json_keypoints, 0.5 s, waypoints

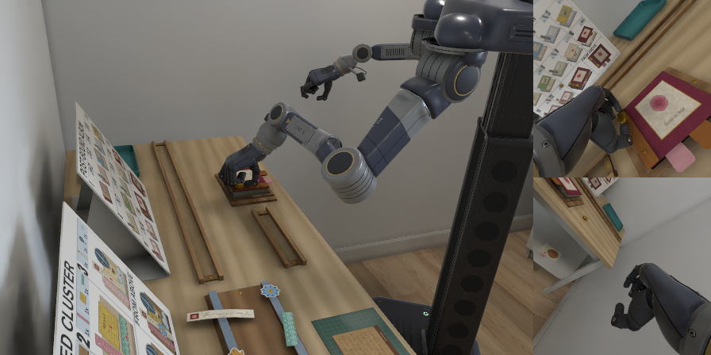R 436 -396 141, 33 -17 -93, 83 53 20, 20, tips 16 23 106, 17 72 107, 6 44 74, -10 40 66, -21 39 59. L 547 146 35, 0 -2 -100, -95 -32 0, 14, tips 17 -26 106, 17 -67 108, 7 -44 74, -10 -40 65, -21 -39 59. Base. Camera 235 1258 639, 19 -88 -44, -97 -23 4
{"right": {"points": [396.6, -375.0, 252.6, 419.9, -406.1, 137.3, 452.8, -385.1, 145.2], "thumb": [16.3, 22.8, 106.4], "index": [16.7, 71.8, 107.4], "middle": [6.3, 43.6, 74.3], "ring": [-9.9, 39.8, 66.1], "little": [-21.2, 39.2, 59.1]}, "left": {"points": [547.1, 148.3, 155.4, 531.1, 140.7, 35.4, 563.6, 151.7, 35.3], "thumb": [17.1, -26.3, 106.2], "index": [17.3, -67.5, 107.6], "middle": [6.6, -43.5, 73.7], "ring": [-10.0, -40.2, 65.1], "little": [-21.4, -39.0, 58.7]}, "base": [0.0, 0.0, 0.000]}

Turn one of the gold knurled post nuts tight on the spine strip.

{"right": {"points": [396.8, -375.0, 252.3, 420.3, -406.1, 137.1, 452.8, -385.3, 144.9], "thumb": [16.2, 22.8, 106.3], "index": [16.3, 71.9, 107.3], "middle": [6.3, 43.5, 73.8], "ring": [-9.9, 39.8, 65.7], "little": [-21.2, 38.6, 59.5]}, "left": {"points": [545.4, 147.3, 153.4, 542.1, 130.4, 33.4, 549.9, 163.0, 33.3], "thumb": [17.1, -28.2, 106.2], "index": [17.3, -65.6, 107.6], "middle": [6.6, -43.5, 73.8], "ring": [-10.0, -40.3, 65.9], "little": [-21.4, -39.2, 59.3]}, "base": [-0.1, 0.1, 0.000]}
